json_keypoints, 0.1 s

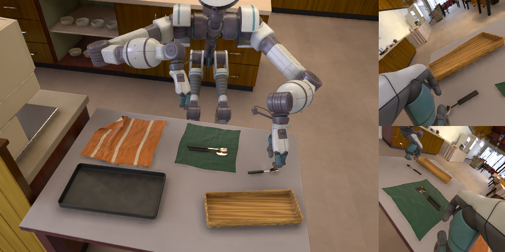R 660 -165 129, 0 1 -100, 98 18 0, 13, tips 24 35 133, 26 82 135, 9 54 93. L 947 213 64, 0 0 -100, -99 -13 0, 13, tips 24 -34 133, 26 -82 135, 9 -55 93. Base. Camera 1760 -144 997, -74 0 -67, -1 100 2
{"right": {"points": [659.5, -166.3, 248.6, 643.5, -167.8, 128.6, 676.0, -161.9, 128.7], "thumb": [23.9, 34.6, 133.4], "index": [25.8, 81.7, 134.9], "middle": [8.6, 54.4, 92.8]}, "left": {"points": [946.1, 213.8, 183.9, 930.1, 211.3, 63.8, 963.3, 215.6, 64.0], "thumb": [23.8, -34.4, 133.2], "index": [25.7, -82.0, 135.4], "middle": [8.9, -54.5, 92.7]}, "base": [0.0, 0.0, 0.000]}

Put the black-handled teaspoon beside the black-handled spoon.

{"right": {"points": [659.5, -166.1, 248.8, 643.2, -167.7, 128.7, 676.2, -161.8, 128.8], "thumb": [24.1, 34.3, 133.5], "index": [25.7, 81.7, 134.8], "middle": [8.6, 54.4, 92.9]}, "left": {"points": [946.5, 207.3, 178.9, 929.7, 204.9, 58.8, 964.7, 209.5, 59.0], "thumb": [23.8, -32.4, 133.2], "index": [25.7, -83.9, 135.4], "middle": [8.9, -54.6, 92.0]}, "base": [-0.1, 0.0, 0.000]}
